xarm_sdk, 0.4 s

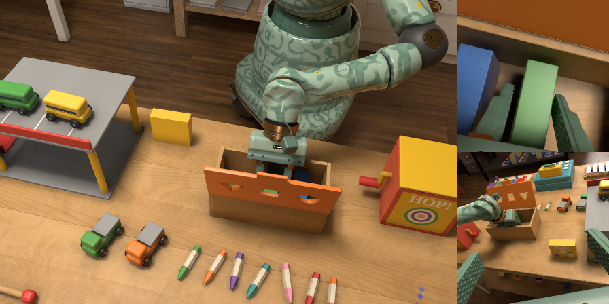R 498 50 371, 33 86 -39, 92 -39 -9, 110. L 535 525 53, 34 38 -86, 75 -66 0, 41. Camera 882 902 780, -35 -54 -77, -85 52 2
right.set_servo_cartesian([497.9, 49.6, 370.6, -167.2, -66.4, 55.3])
right.set_gripper_position(850)
left.set_servo_cartesian([534.9, 524.8, 53.0, -180.0, -30.8, 48.7])
left.set_gripper_position(316)

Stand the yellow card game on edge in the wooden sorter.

right.set_servo_cartesian([497.8, 49.6, 370.7, -167.2, -66.4, 55.3])
left.set_servo_cartesian([539.4, 512.3, 97.2, -179.6, -30.4, 43.2])
